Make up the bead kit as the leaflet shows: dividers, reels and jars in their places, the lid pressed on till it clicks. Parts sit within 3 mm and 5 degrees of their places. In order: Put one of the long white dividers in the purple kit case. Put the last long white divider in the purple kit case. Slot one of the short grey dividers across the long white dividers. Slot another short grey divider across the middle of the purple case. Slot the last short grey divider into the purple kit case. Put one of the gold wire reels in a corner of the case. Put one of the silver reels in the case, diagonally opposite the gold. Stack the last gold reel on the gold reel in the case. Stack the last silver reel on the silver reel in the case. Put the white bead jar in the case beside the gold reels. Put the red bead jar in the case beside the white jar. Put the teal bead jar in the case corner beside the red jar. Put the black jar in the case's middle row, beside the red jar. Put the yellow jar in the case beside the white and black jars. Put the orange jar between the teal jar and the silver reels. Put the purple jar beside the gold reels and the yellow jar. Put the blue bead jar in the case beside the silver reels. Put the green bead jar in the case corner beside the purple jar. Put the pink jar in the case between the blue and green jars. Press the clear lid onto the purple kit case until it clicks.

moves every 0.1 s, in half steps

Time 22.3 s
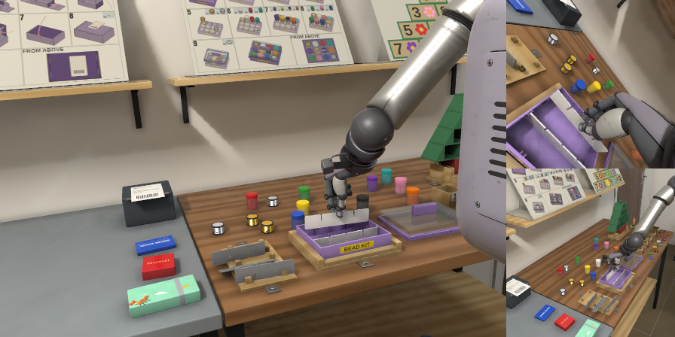C515 R538572433500600499469501595000t512533605i520545605m506545605r491535551e597474399

R496490498504500502500
R496494498508500503500
R496498498
hold
hold
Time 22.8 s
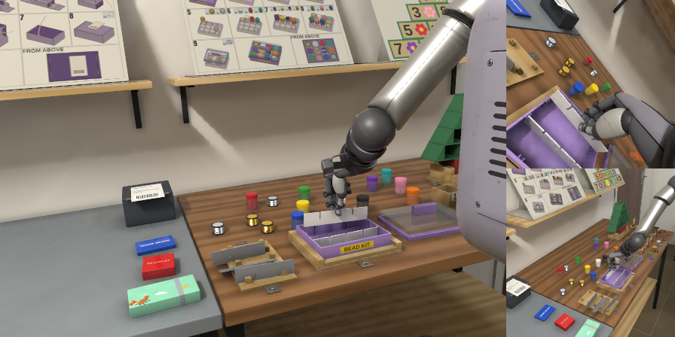C515 R538571433498600503469497595000t512533605i520545605m506545605r491535551e598474399

hold
hold
Rt500503499m499497499
hold
hold
R499504498
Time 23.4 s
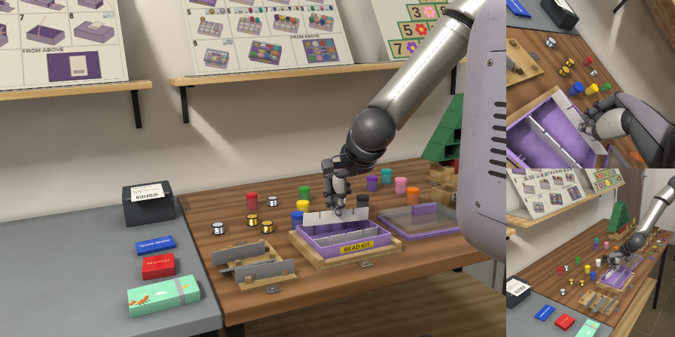C515 R538571433498600503469497595000t512533605i520545605m505544605r491535551e598474399

R500506500502500499500
R500508500
R502506499
R503506500
R504504499
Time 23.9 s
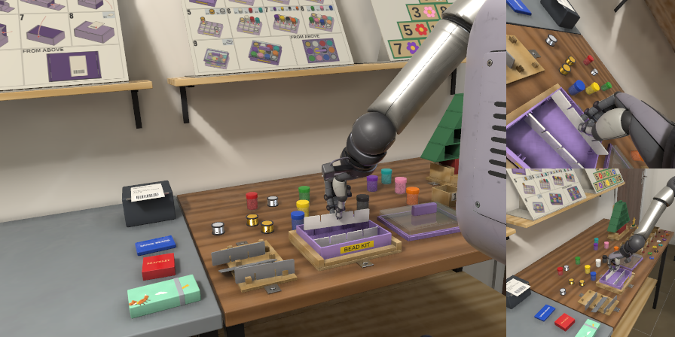C515 R538573433499600503469497595000t512533605i520545605m505544605r491535551e597475400

R503506500
R502506499500500497500
R497508497502500493500
R495510497504500489500
R495510497
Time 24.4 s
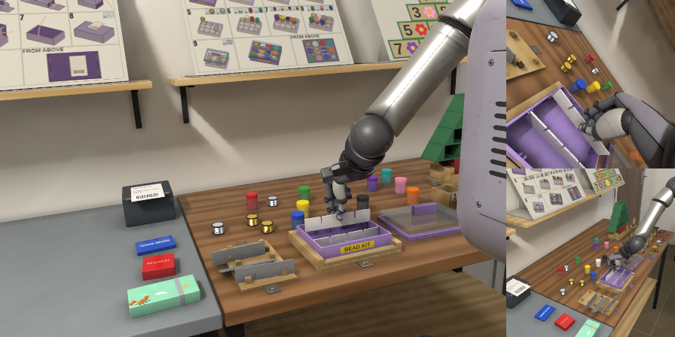C515 R538574433503600504469497595000t512533605i520545605m505544605r491535551e596476400

hold
hold
hold
hold
R499494498
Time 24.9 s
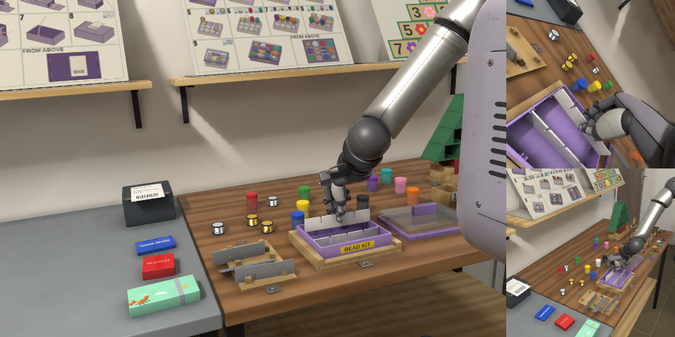C515 R538575433504600505469497595000t512533605i520545605m505544605r491535551e594476400

R499490498
R499488498
R499488498
hold
R499494498
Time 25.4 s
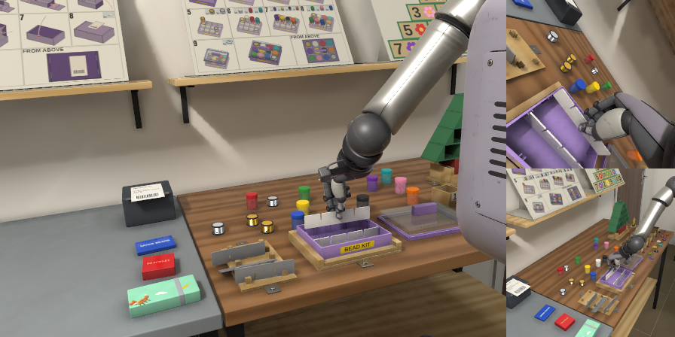C515 R538573433504600505469497595000t512533605i520545605m505544605r491535551e594475399

hold
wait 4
R500498500500498503500
R500498500498494504500
R499498498498492507500
R499498498498492507500
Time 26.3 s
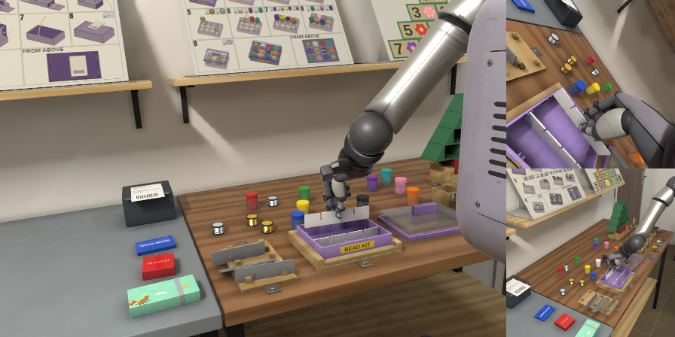C515 R538573433502600504467497594000t512533605i520545605m505544605r491535551e596475400

hold
R499498498500496503500
hold
hold
hold
